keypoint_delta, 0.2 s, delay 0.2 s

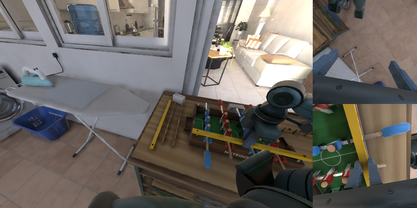R 333 368 245, 0 100 -1, -31 -1 -95, 15. L -303 89 47, 0 100 0, -93 0 -38, 110. Base. Head -22 38. Camera 482, 0 61 79, 100 0 0

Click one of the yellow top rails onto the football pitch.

R502503498496500487505500515 L500500500 B500500500 E501500
